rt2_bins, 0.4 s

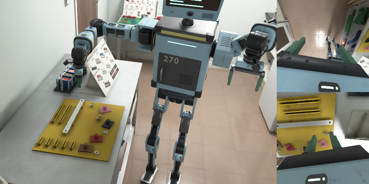R 323 -561 190, -1 -1 -100, -93 -36 1, 43. L 479 354 506, 0 0 -100, 0 -100 0, 110. Base. Camera 1676 225 1130, -81 -24 -54, -33 94 7

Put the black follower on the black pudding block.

0 155 195 99 127 129 139 156 128 128 128 128 128 128 0 128 128 128
